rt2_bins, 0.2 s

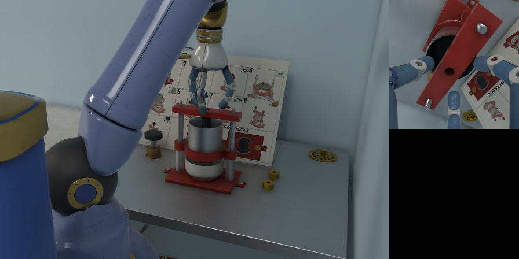R 510 -131 198, -1 -1 -100, 98 -17 -1, 56, tips 0 -36 147, 31 18 146, -31 18 146. Base. Camera -443 -235 510, 92 13 -37, 15 -99 3

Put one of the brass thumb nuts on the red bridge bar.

0 124 117 133 130 129 169 154 128 128 128 128 128 128 128 128 128 128 128 128
